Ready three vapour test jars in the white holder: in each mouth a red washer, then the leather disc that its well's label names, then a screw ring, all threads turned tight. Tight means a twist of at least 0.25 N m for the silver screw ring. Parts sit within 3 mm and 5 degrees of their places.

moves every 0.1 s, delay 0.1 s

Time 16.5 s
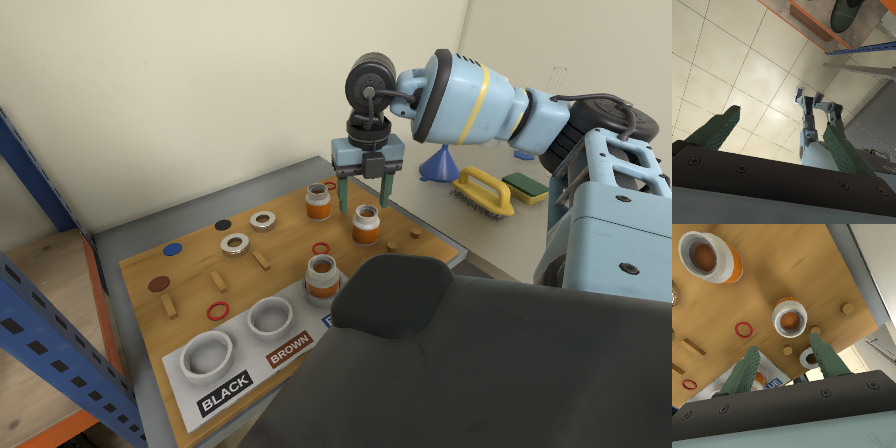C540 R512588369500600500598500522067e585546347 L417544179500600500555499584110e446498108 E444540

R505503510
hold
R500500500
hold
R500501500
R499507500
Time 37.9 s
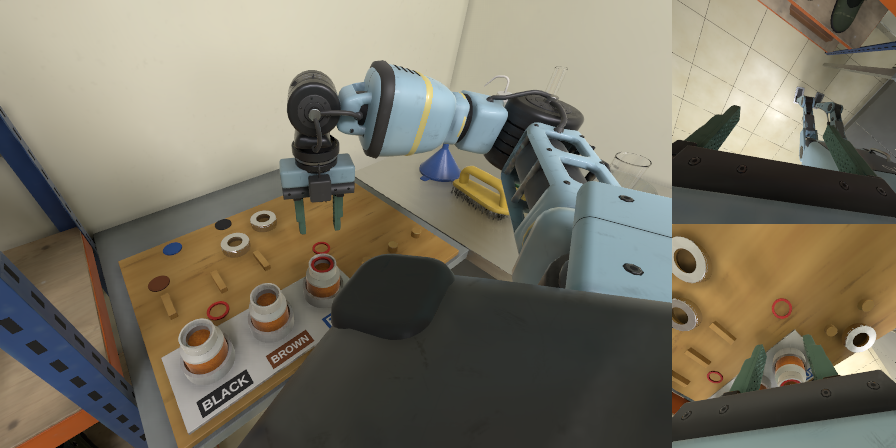C540 R490594356500600499598500518050e567548355 L418544179500600500555499584110e447498108 E444540

R499519514
R499510506
hold
R500500500
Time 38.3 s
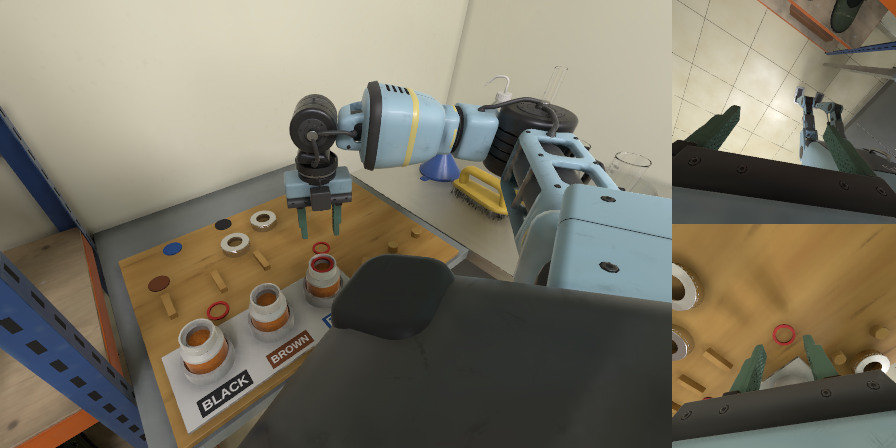C540 R490600361500600500598500518050e567549355 L418544179500600500555499584110e447498108 E444540

hold
R500502500
R500513499
R501523499
R501522500e500499500
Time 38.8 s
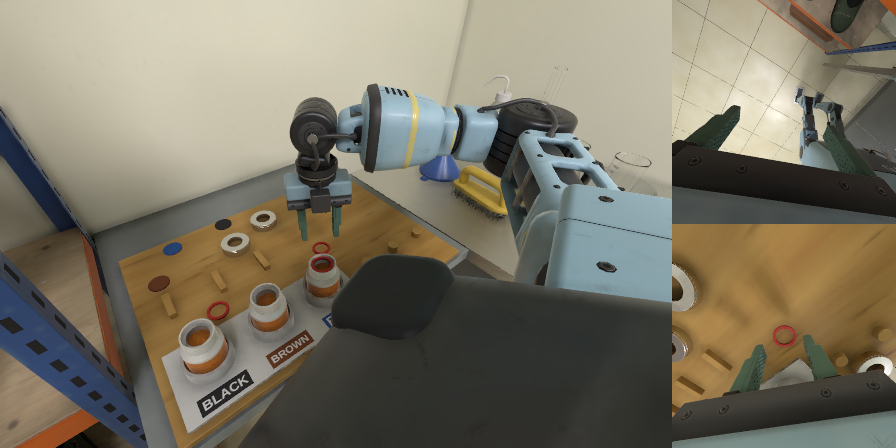C540 R490606361500600500598500518050e567550355 L418544179501600500555499584110e447498108 E444540

R500514500e499498500
R500506500e499500500
R500504499
R500501500
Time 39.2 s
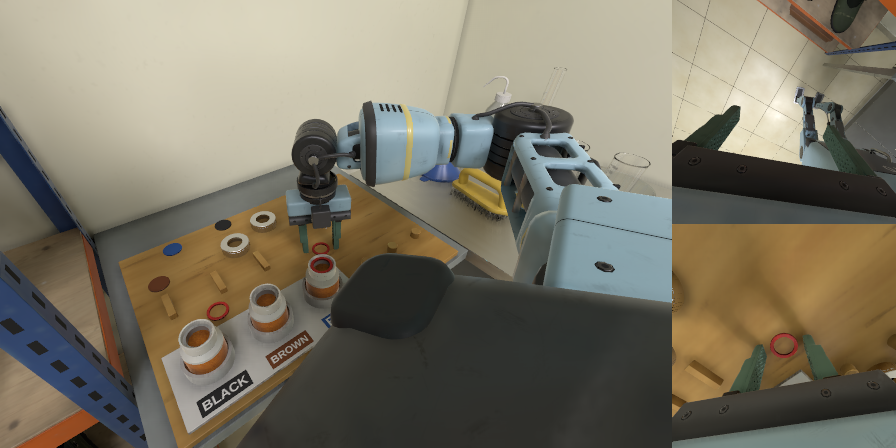C540 R490610361500600499598500518050e567550355 L418544179501600500555499584110e446498108 E444540

hold
R500500500501500500481
R500500500
hold
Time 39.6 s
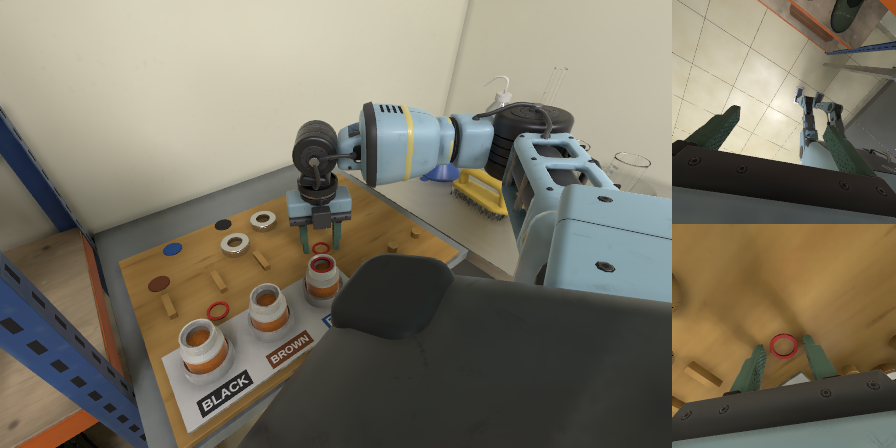C540 R490610361500600500598500518035e567550355 L418544179501600500555499584110e446498108 E444540

hold
hold
hold
R500491499
R499481497
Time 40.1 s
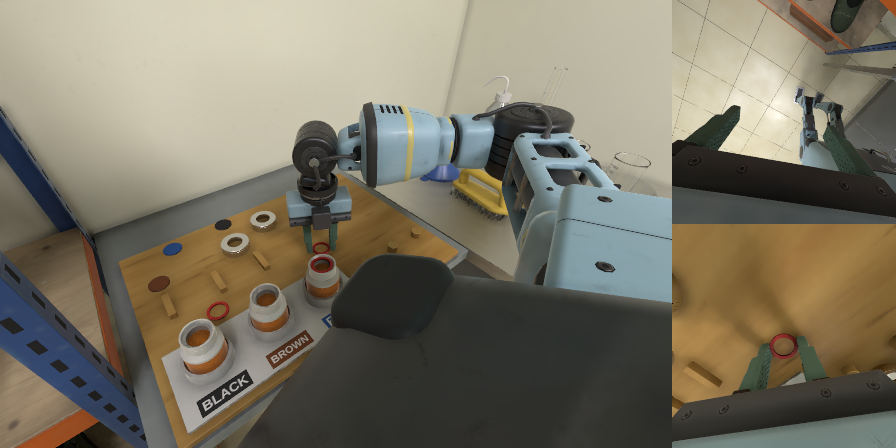C540 R490609361500600500598500518035e567550355 L418544179501600500555499584110e446498108 E444540

R495471490
R492467481
R488465473
R487466469499500500500
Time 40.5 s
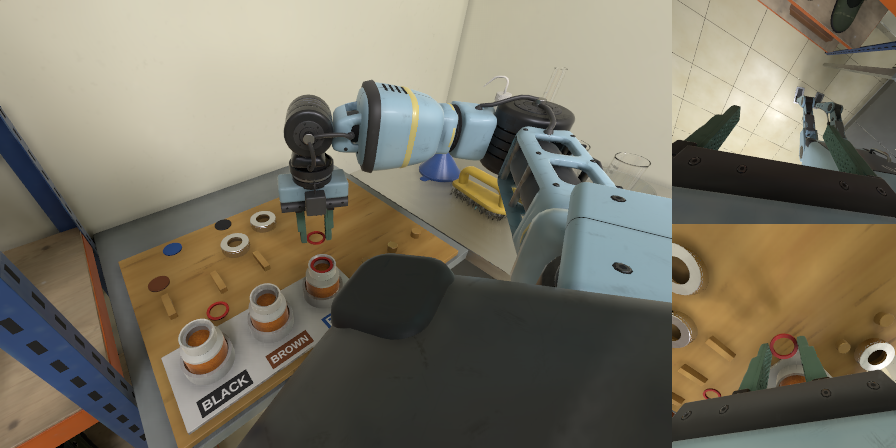C540 R487595354500600501598500518035e564547356 L418544179500600500555499584110e446498108 E444540

R485471465
R484478461
R483485458
R482492457e469494504
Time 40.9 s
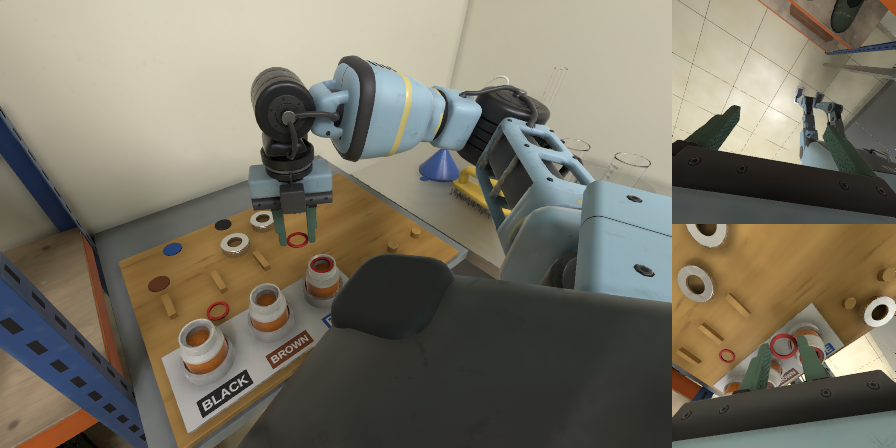C540 R479585335500600500598500518035e554545358 L418544179500600500555499584110e446498108 E444540

R482496457e468493503
R484497460
R488498469
R491499479
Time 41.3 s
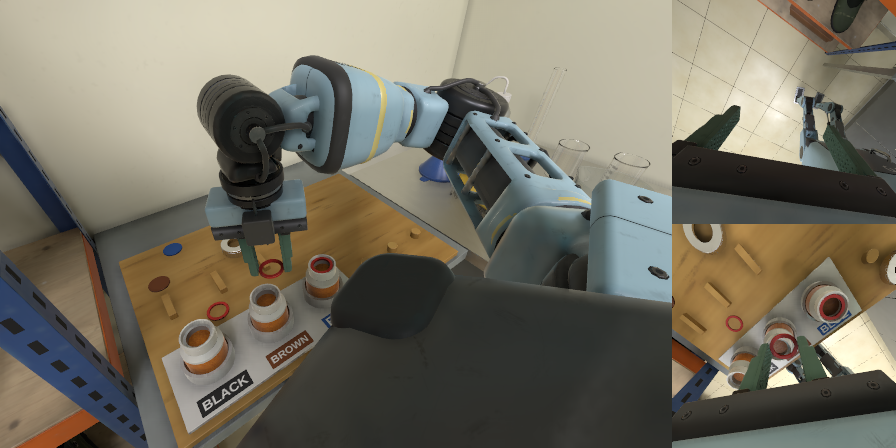C540 R474584321500600500598500518035e540543358 L417544179500600500555499584110e446498108 E444540

R495500489
hold
R500500500
hold
R500501501
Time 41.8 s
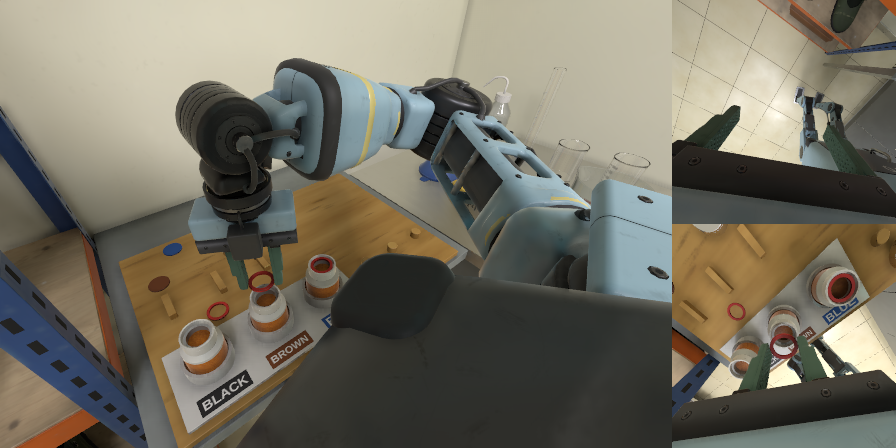C540 R473584318500600500598500518035e537543358 L417544179500600500555499584110e446498108 E444540

R500510501
R500519501
R501518500
R501511500
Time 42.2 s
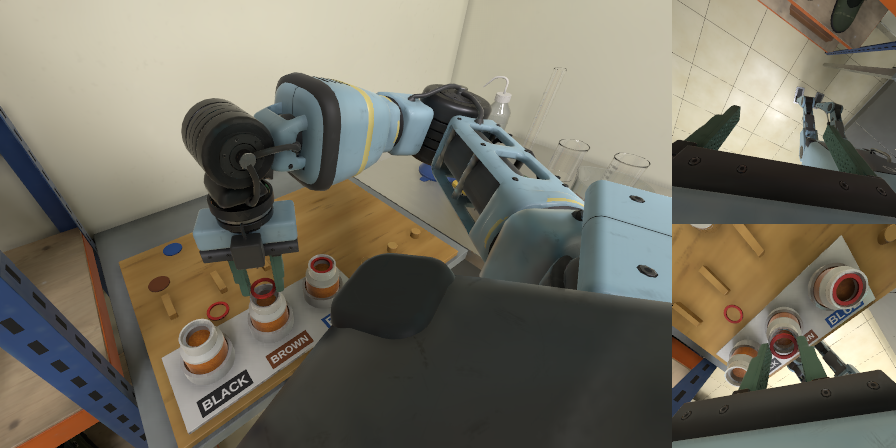C540 R473589318500600500598500518035e538546358 L418544179501600500555499584110e446498108 E444540

R500506500
R499503500500500500515
hold
hold
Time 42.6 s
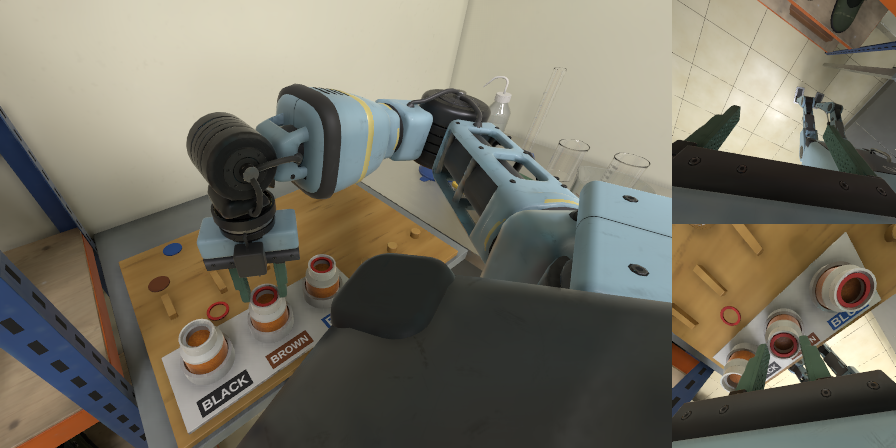C540 R473591318500600500598500518050e538546358 L418544179500600500555499584110e446498108 E444540

hold
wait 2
R499492500500499500500
R494485502
R481486505500497500500
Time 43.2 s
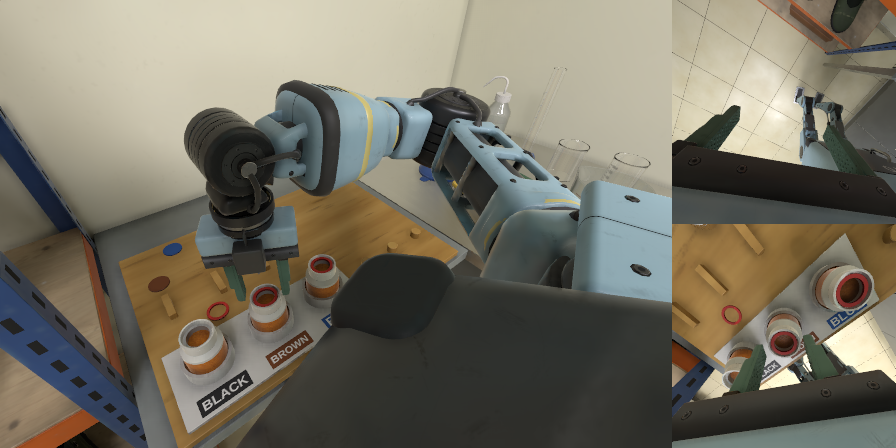C540 R472588318500600500598500519050e537545358 L417544179500600500555499584110e446498108 E444540

R468493508500494500500
R461504510500493500500e470499496
R462516511500493500500
R470526509500493500500
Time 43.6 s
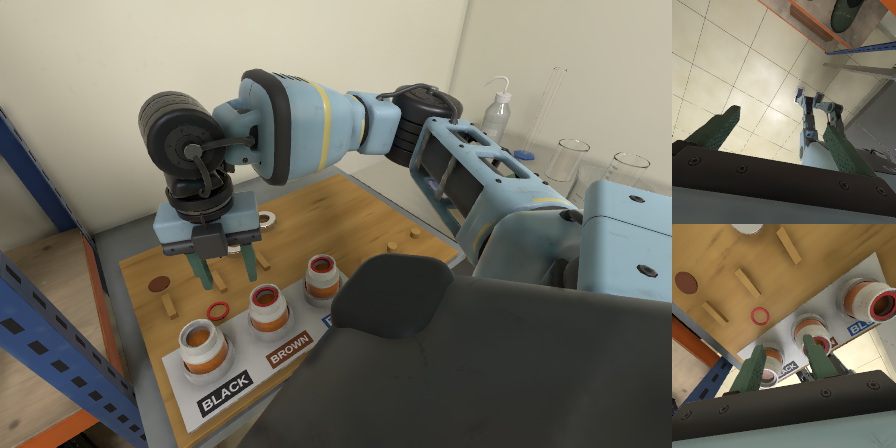C540 R455591322501600499596500529050e525545357 L417544179500600500555499584110e446498108 E444540

R479533506500494500500
R486528504501496501500
R492520503501497501500
R496510501
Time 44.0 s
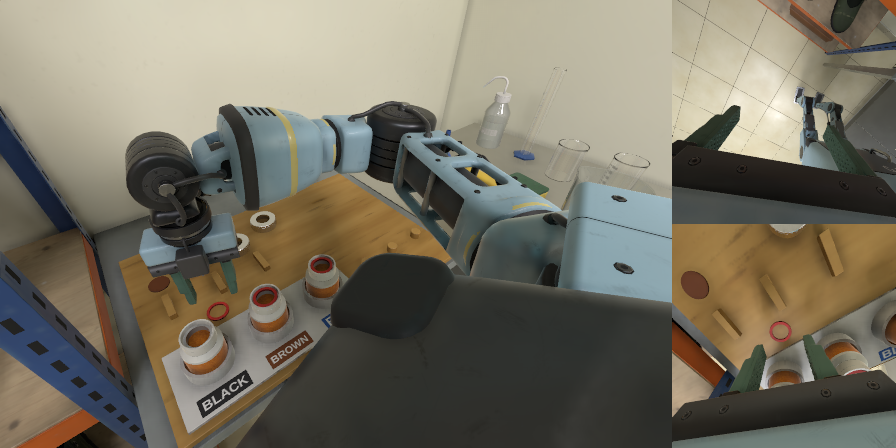C540 R450601324500600500594500535050e520551355 L417544179500600500555499584110e446498108 E444540

hold
hold
hold
R500513500
R500524500
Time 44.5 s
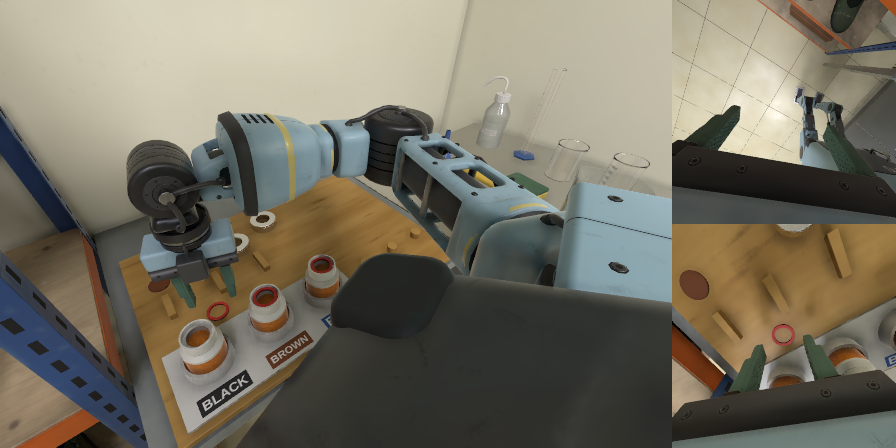C540 R449603324500600500594500535050e520552355 L417544179500600500555499584110e446498108 E444540

R500523500
R500514500
R500507500
R500503500
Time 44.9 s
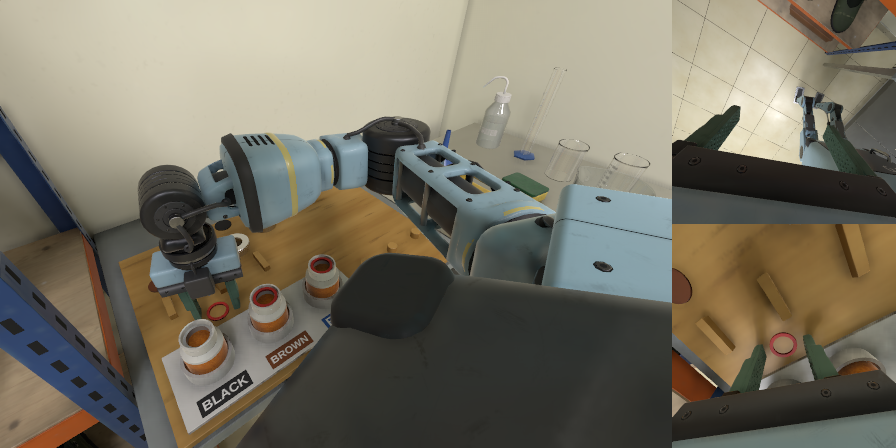C540 R449610324500600500594500535050e520555355 L417544179501600500555499584110e446498108 E444540

hold
hold
R500500500500500500481
hold
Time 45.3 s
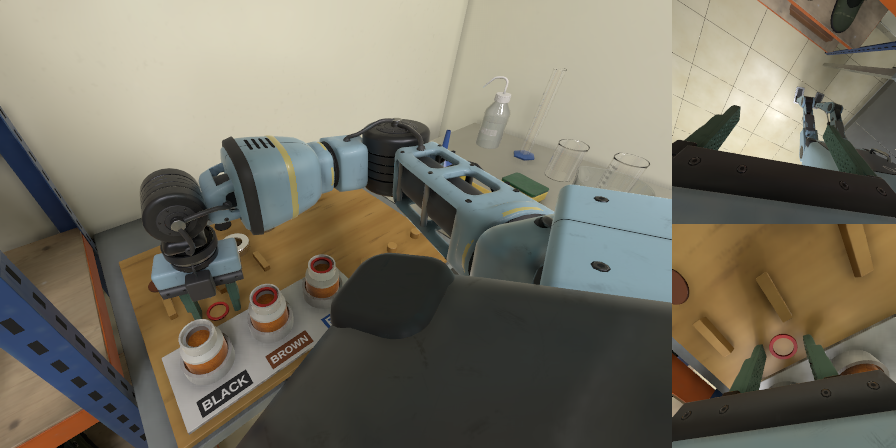C540 R449610324500600500594500535049e520555355 L417544179500600500555499584110e446498108 E444540

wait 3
R500500500500500500495
hold
hold
R500491499
R500480499
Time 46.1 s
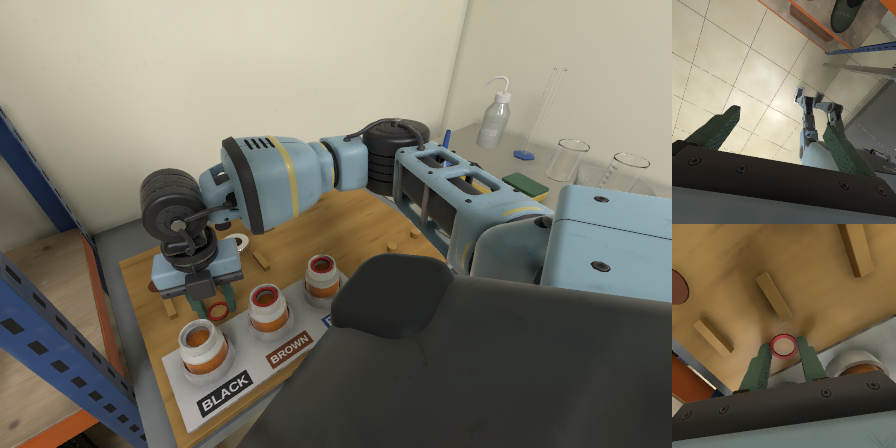C540 R449610324500600500594500535035e520555355 L417544179501600500555499584110e446498108 E444540

R500467495
R501460490e495479500
R502458482
R504461475
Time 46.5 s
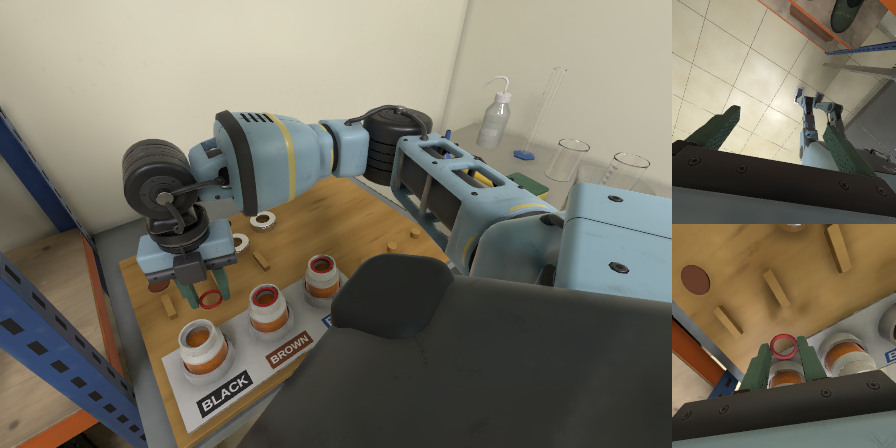C540 R450595321500600500594500535035e518547355 L418544179501600500555499584110e446498108 E444540

R506471467
R507481463
R506491468499500499500
R504496477
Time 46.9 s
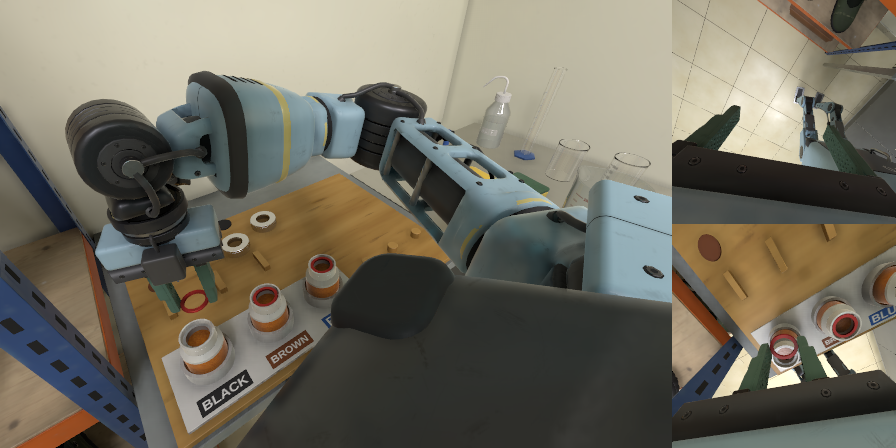C540 R453584307500600501594500535035e513543353 L418544179500600500555499584110e446498108 E444540

R502499488
hold
hold
hold
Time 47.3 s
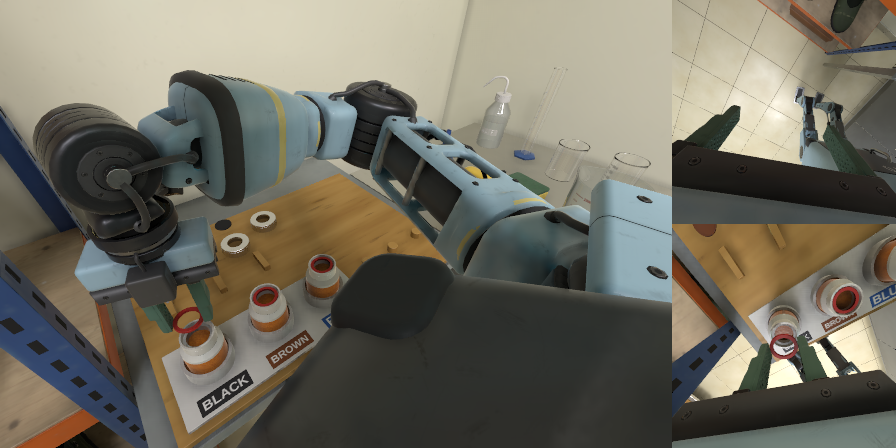C540 R453584302501600500594500535035e511542352 L418544179500600500555499584110e446498108 E444540

R500510500
R500519501
R501519501
R500512501500500501500
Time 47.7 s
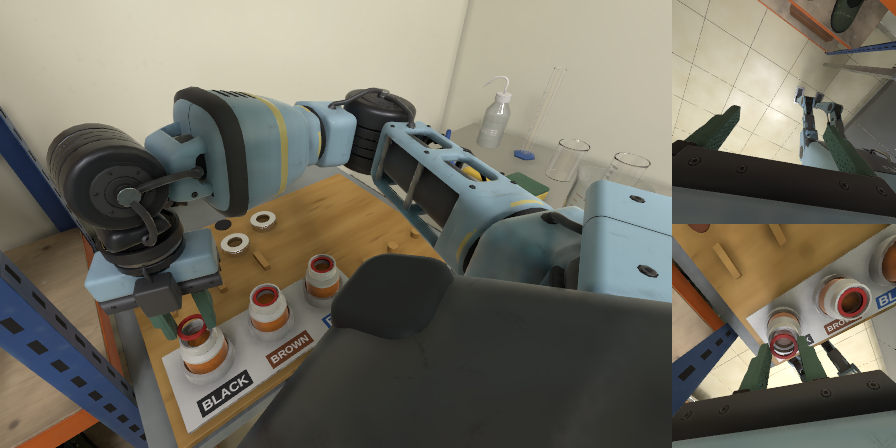C540 R454589302501600500594500535035e512546352 L418544179501600500555499584110e446498108 E444540

R500506500
R500502500500500500515
R500501500
hold
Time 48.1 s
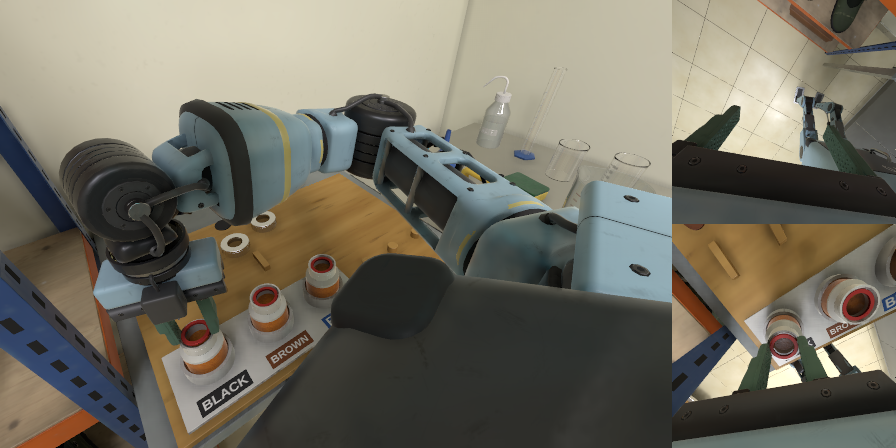C540 R453591302500600499594500535050e512547353 L418544179500600500555499584110e446498108 E444540

hold
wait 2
R499491502
R495483507e501487500
R486485520e501489500
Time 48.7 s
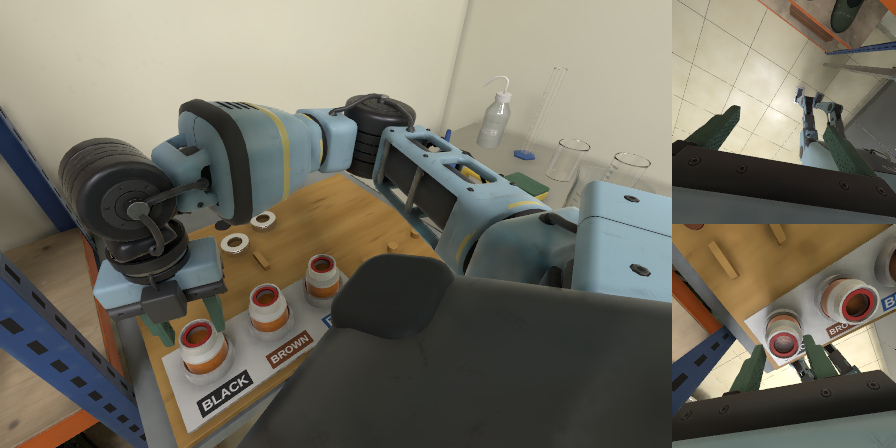C540 R453588304500600500594500535050e512544353 L418544179500600500555499584110e446498108 E444540

R479493533
R474501541
R473506543
R473512542
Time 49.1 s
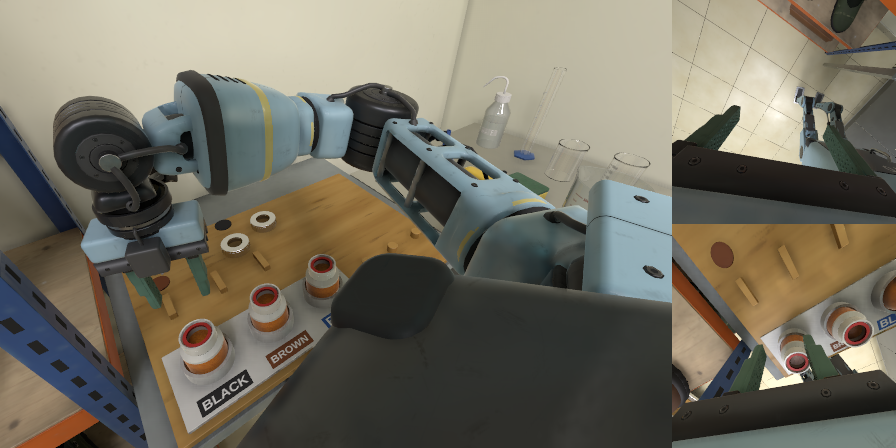C540 R442587320500600499594500535050e511544352 L418544179501600500555499584110e446498108 E444540

R473514541
R473515541
R473516542
R473516542
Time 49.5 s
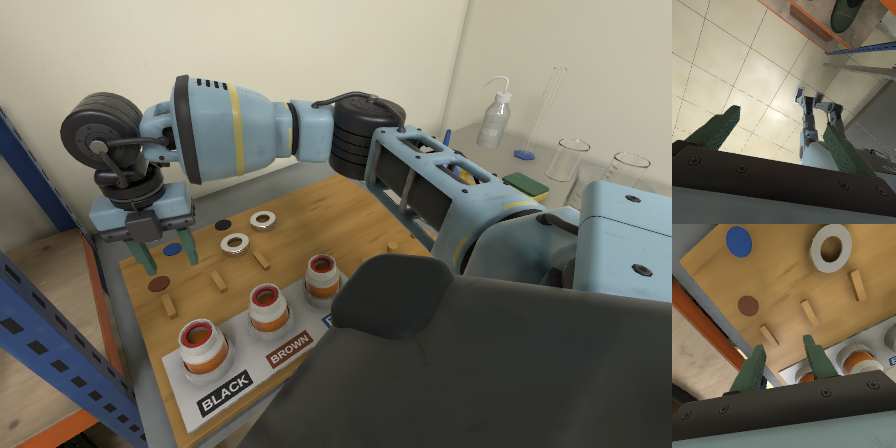C540 R431592335501600499594500535050e506547350 L418544179500600500555499584110e446498108 E444540

R474516541
R474515539
R475514537
R480511529
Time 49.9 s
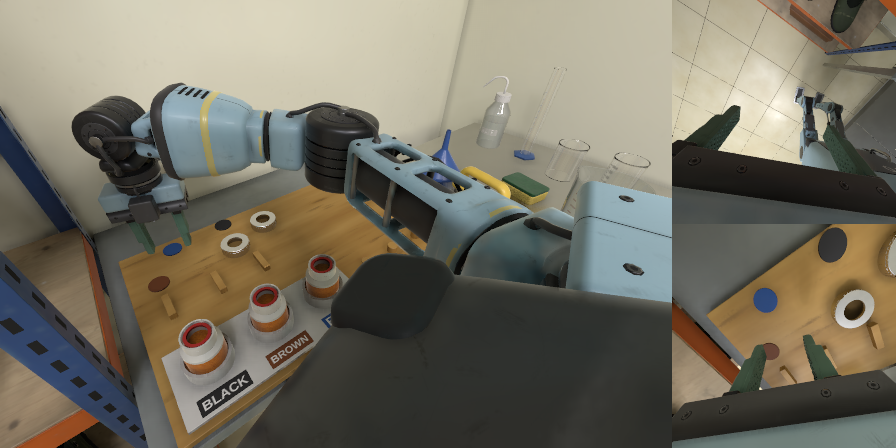C540 R420598353501600499594500535050e495549344 L418544179500600500555499584110e446498108 E444540

R486508520
R493504510
hold
R499500500
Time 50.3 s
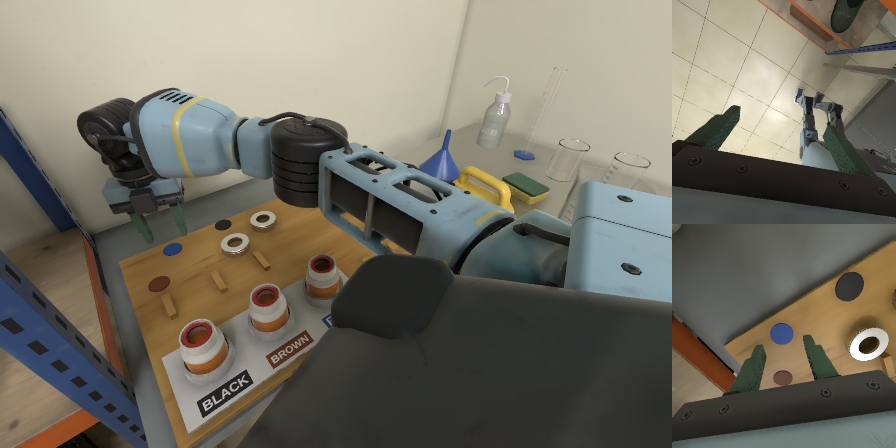C540 R415601360500600499594500535050e489549339 L418544179500600500555499584110e446498108 E444540

hold
R499500500501500500500
hold
R500502500
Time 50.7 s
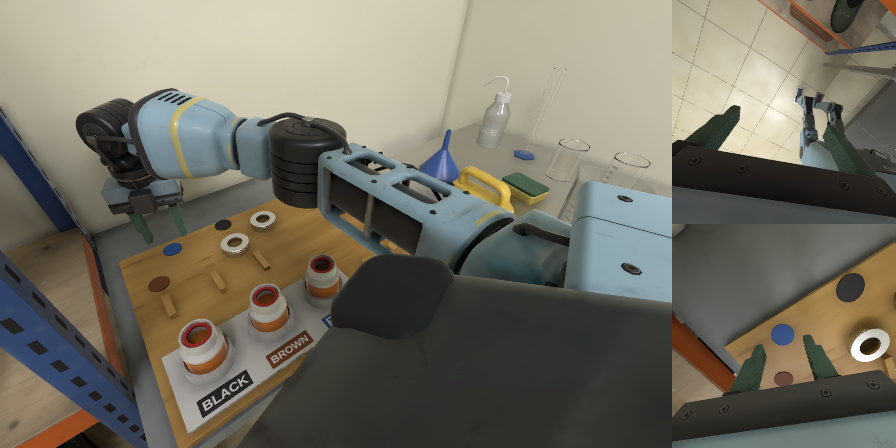C540 R415601360500600500594500535050e489549339 L418544179501600500555499584110e446498108 E444540

R500512500
R499522501
R499522501
R499514500
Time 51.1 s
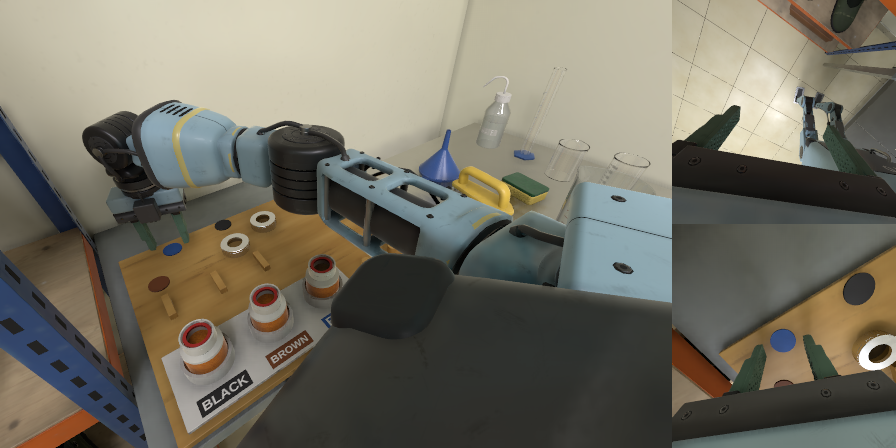C540 R414608360500600500594500535050e489553339 L418544179501600500555499584110e446498108 E444540

R500507499
R500503500
R500501500
hold
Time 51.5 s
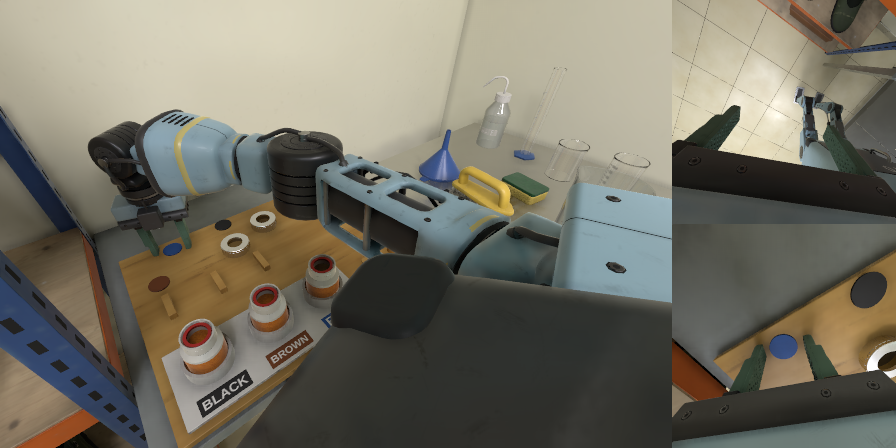C540 R414610360500600500594500535050e489553339 L418544179500600500555499584110e446498108 E444540

R500501500500500500481
hold
hold
hold
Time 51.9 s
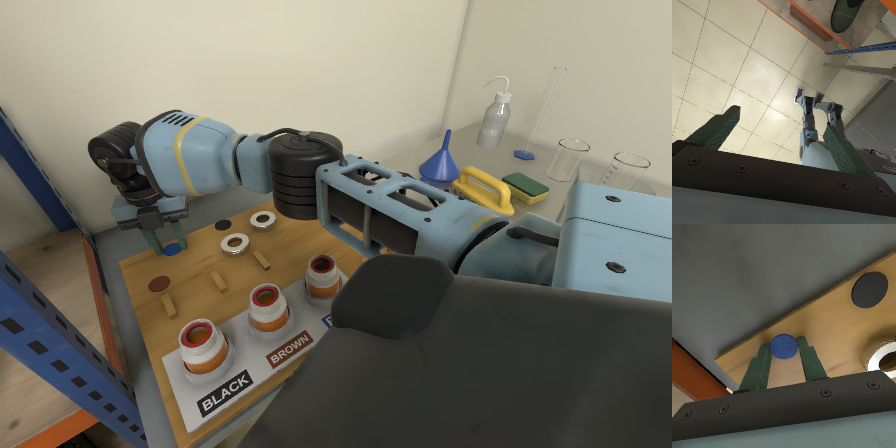C540 R414610360500600500594500535035e489553339 L418544179501600500555499584110e446498108 E444540

hold
R500500500500500500495
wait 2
R502490500
R506481498
R518478494
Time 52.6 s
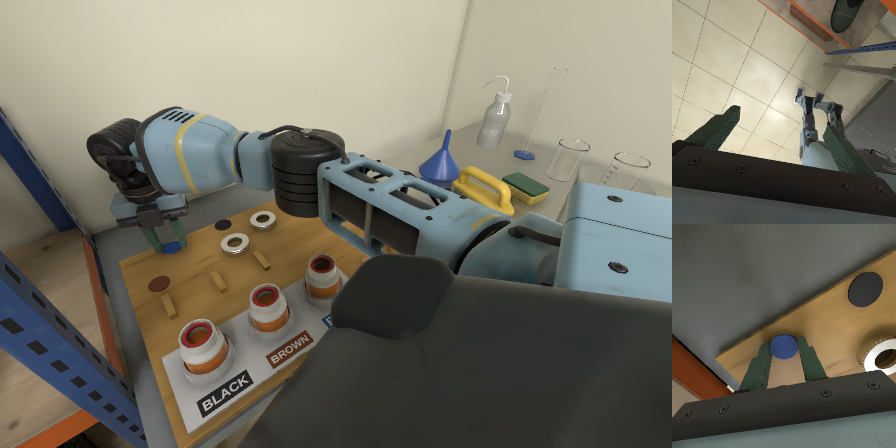C540 R416605359500600500594500535035e491552340 L418544179501600500555499584110e447498108 E444540

R530482489
R539484487
R545485484
R548486483e550493521
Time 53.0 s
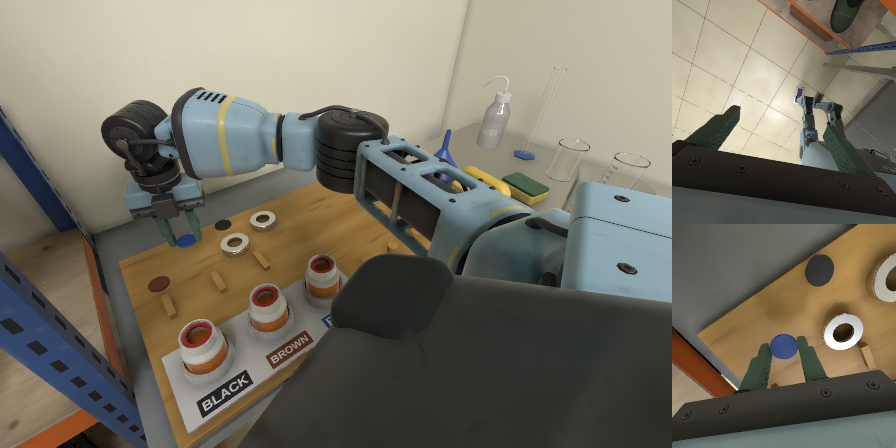C540 R431599354499600501594500535035e509550351 L418544179501600500555499584110e446498108 E444540

R549486482
R549486482
R549485482
R549485483
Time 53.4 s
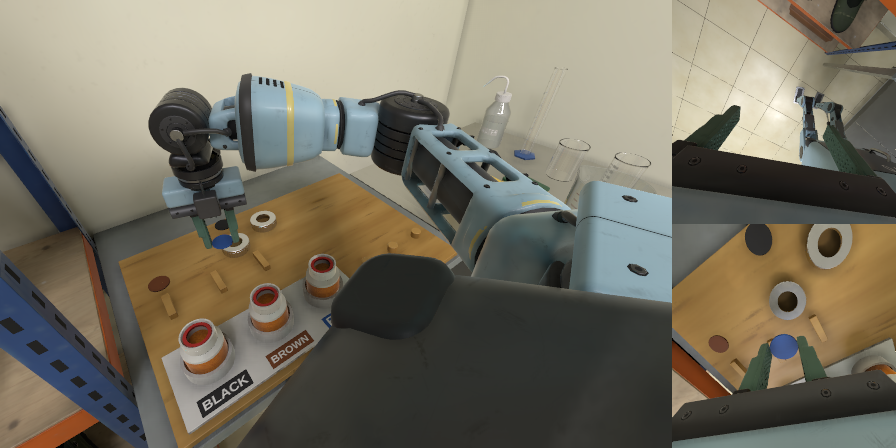C540 R455592346499600501594500535035e529547357 L418544179501600500555499584110e446498108 E444540

R549486483
R550486483
R549486482
R548487482e542493496
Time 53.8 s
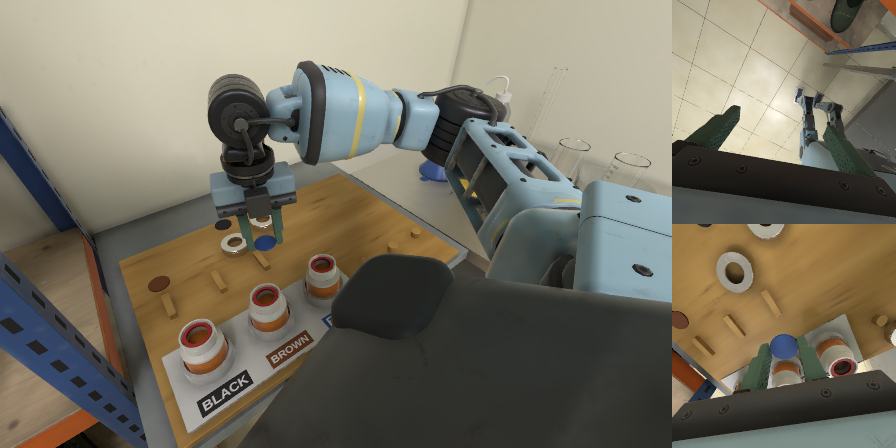C540 R474587340499600501594500535035e548546358 L418544179501600500555499584110e446498108 E444540

R547489483
R540491486
R529494490
R517496494
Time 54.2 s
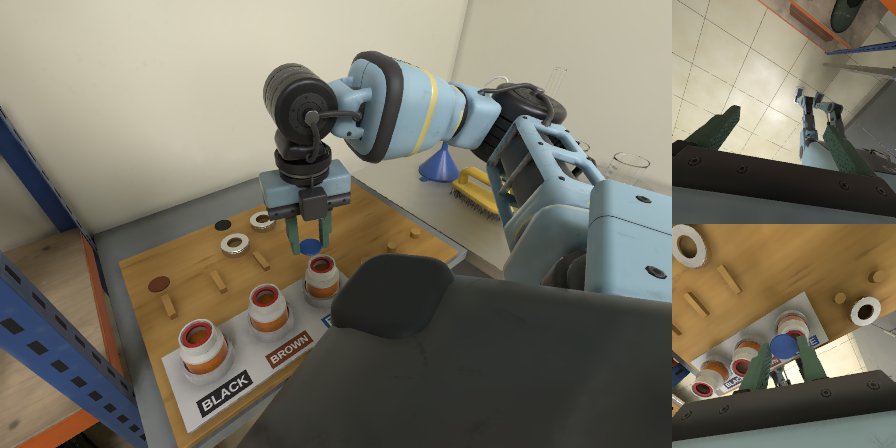C540 R491583334500600501594500535035e563544356 L417544179501600500555499584110e446498108 E444540

hold
hold
R500502500
R500512500
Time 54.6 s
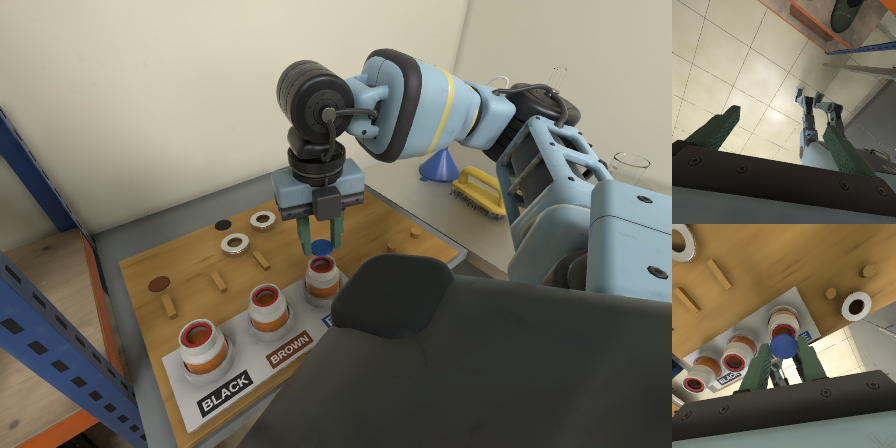C540 R493584334500600501594500535035e565544355 L417544179501600500555499584110e446498108 E444540

R500522500
R500520500
R499513500
R500506500
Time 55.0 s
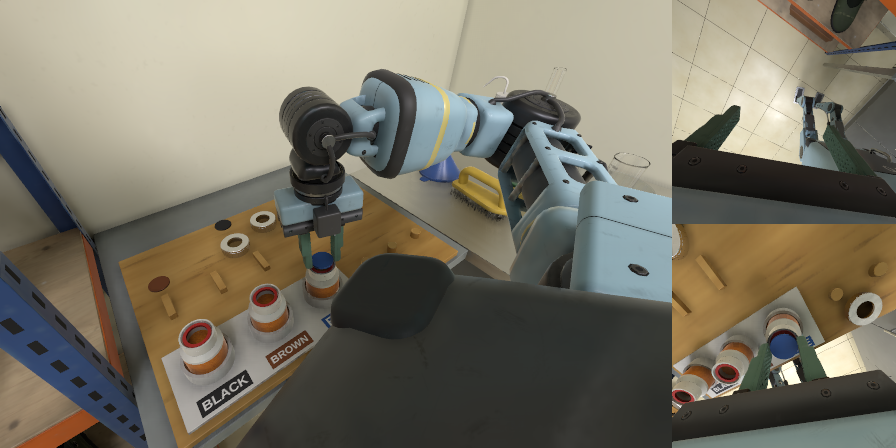C540 R492591333500600500594500535035e566546355 L417544179500600500555499584110e446498108 E444540

R500503500499500500515
hold
R500500501500500500500
hold
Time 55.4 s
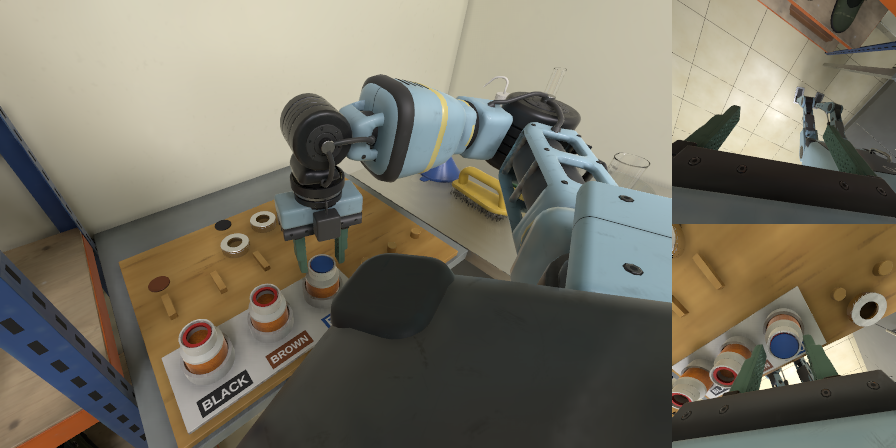C540 R492591334500600500594500535050e566547355 L417544179500600500555499584110e446498108 E444540

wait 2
R497490502
R492482506
R480486516
R467494526e472498507
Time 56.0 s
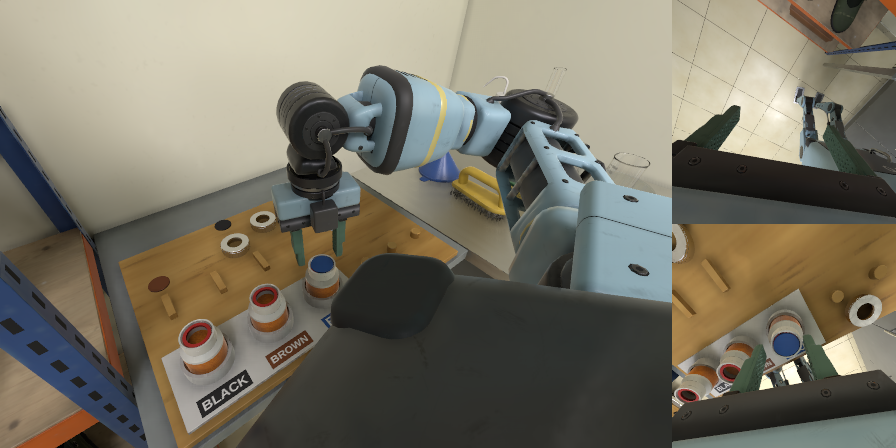C540 R488586337500600500594500535050e562546356 L417544179500600500555499584110e446498108 E444540

R460502532e466499507
R458507534e464500505
R459512534e464503504
R459514533e463503502
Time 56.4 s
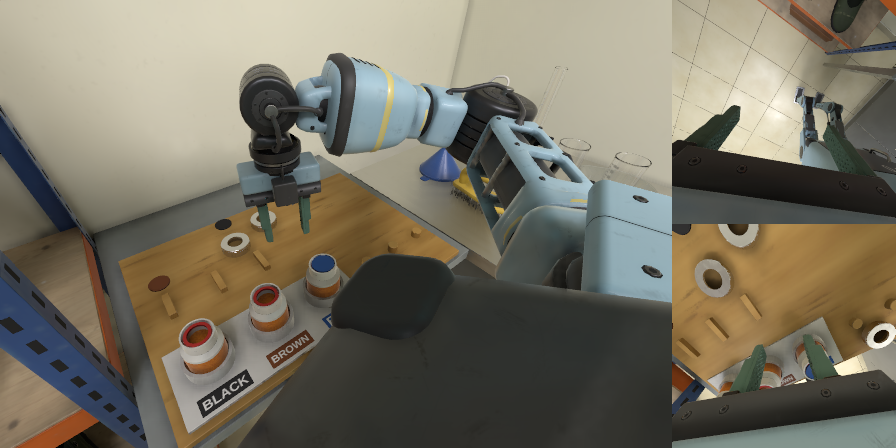C540 R473588349500600499594500535050e547546358 L417544179500600500555499584110e446498108 E444540

R460517533
R459513534
R459516533
R460515533
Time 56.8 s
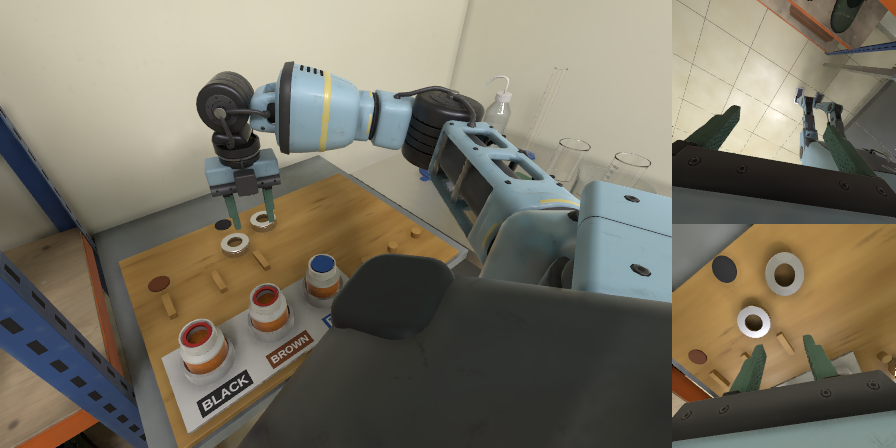C540 R453594365500600499594500535050e529547357 L418544179500600500555499584110e447498108 E444540

R461516532
R463514530
R470511524
R479508517
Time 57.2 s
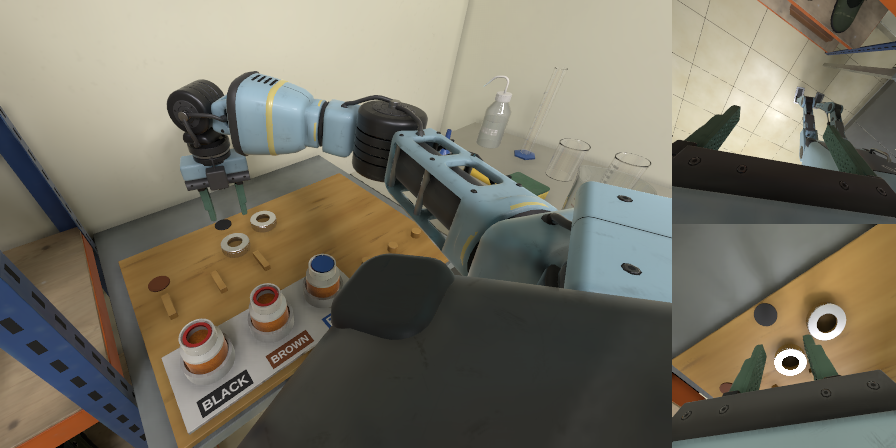C540 R439599376500600499594500535050e510549352 L418544179500600500555499584110e447498108 E444540

R489505509
hold
R500500501
hold
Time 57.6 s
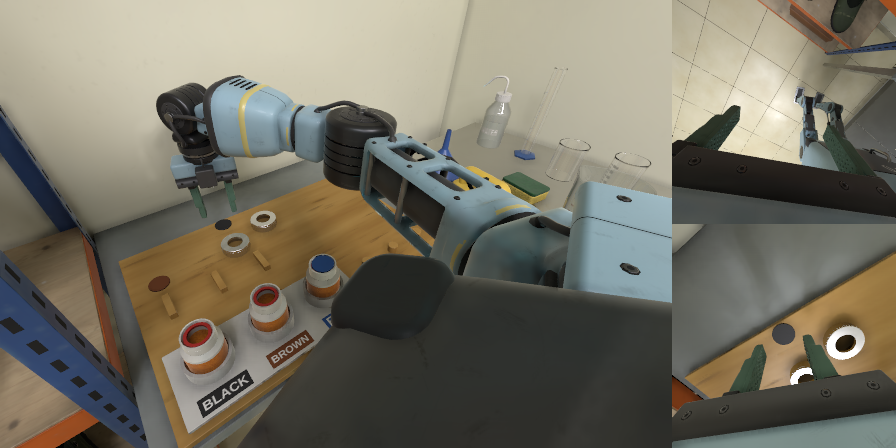C540 R434601379500600500594500535050e506549350 L418544179500600500555499584110e447498108 E444540

R500502501
R499512501
R500522501
R500522500
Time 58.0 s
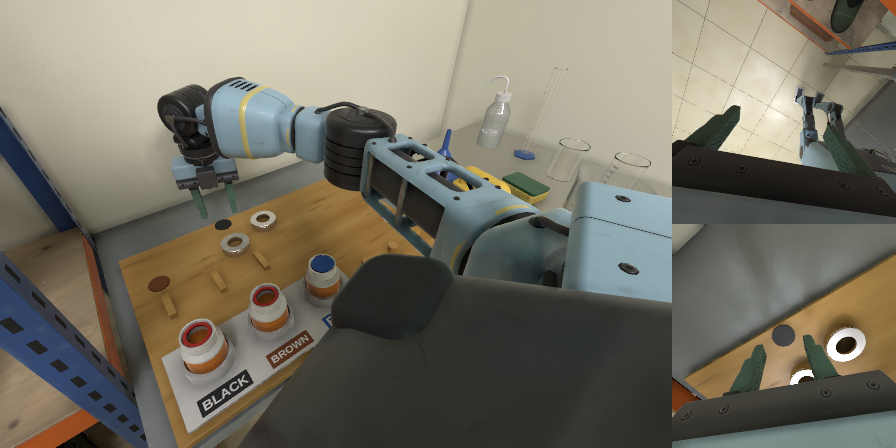C540 R434606379500600500594500535050e506552350 L418544179500600500555499584110e447498108 E444540

R500514500
R500507500
R500503500
hold
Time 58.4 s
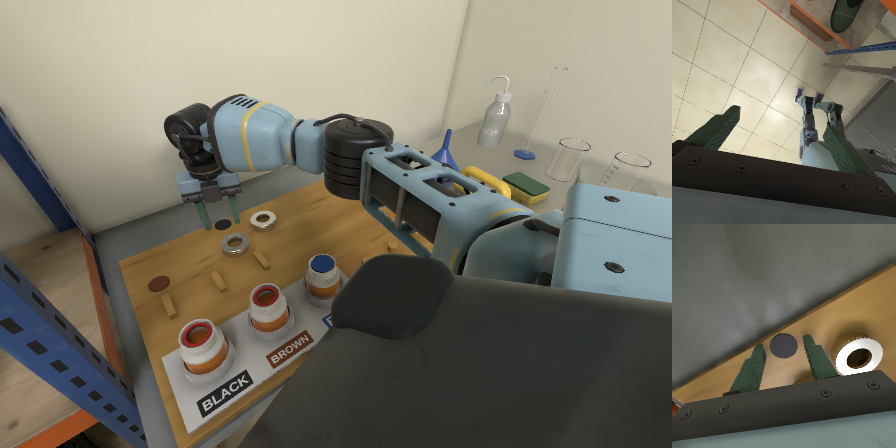C540 R434610380500600500594500535050e506553350 L418544179500600500555499584110e447498108 E444540

hold
R500500500501500500481
hold
hold
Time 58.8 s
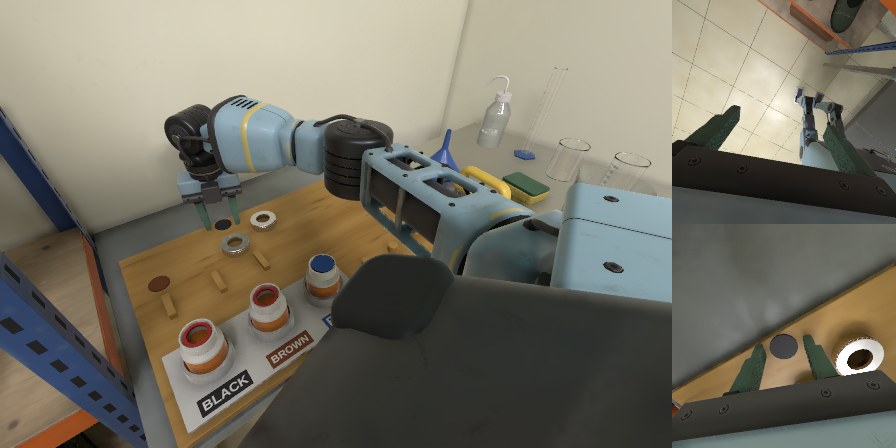C540 R434610379500600501594500535035e506553350 L418544179500600500555499584110e447498108 E444540

hold
hold
hold
R500490499
R501479496
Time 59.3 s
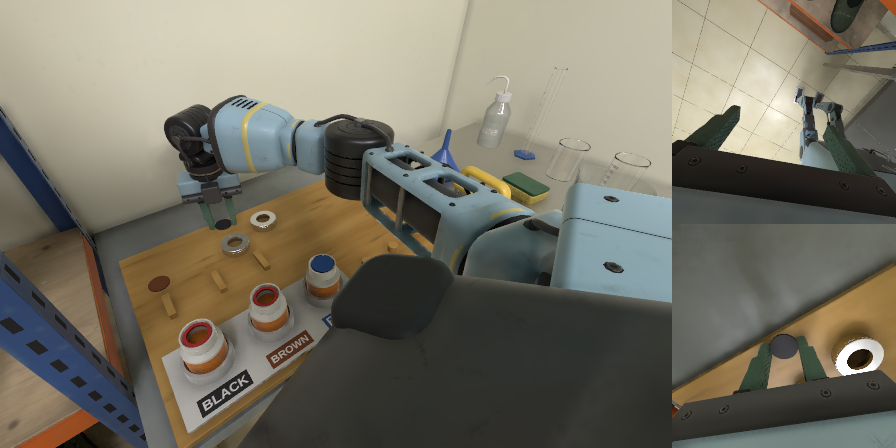C540 R434608379500600501594500535035e506553350 L418544179501600500555499584110e447498108 E444540

R504474483
R507475468
R509479458
R511484452499500499500e519492506
